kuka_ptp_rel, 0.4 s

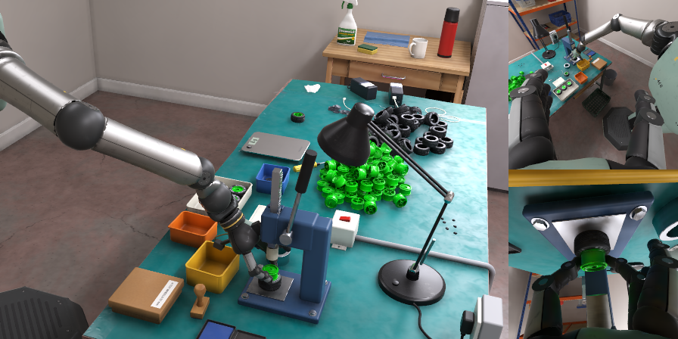R joints 71 68 -103 66 -30 -20 42, 606 -692 65, 46 -41 -79, 70 71 4, 29, tips 0 -24 145, 23 84 142, 0 23 146, -23 84 142. L joints 158 59 -131 119 -8 53 -162, 414 69 615, -3 -87 -49, -99 7 -7, 126, tips 0 76 145, 23 -74 147, 0 -74 147, -23 -74 147. Torso joints 749. Camera 13 -1710 987, 41 78 -48, 89 -45 4

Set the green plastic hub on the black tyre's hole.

R: PTP_REL {A1 0.07, A2 0.06, A3 0.03, A4 0.11, A5 -0.10, A6 -0.05, A7 -0.01}
R: GRIP(28.4)
R: SET_thumb({thumb_x 0.0, thumb_y -5.0, thumb_z 1.1})
R: SET_middle({middle_x 0.0, middle_y 8.6, middle_z 2.0})
L: PTP_REL {A1 -0.04, A2 -0.03, A3 0.00, A4 -0.05, A5 0.02, A6 0.01, A7 -0.01}
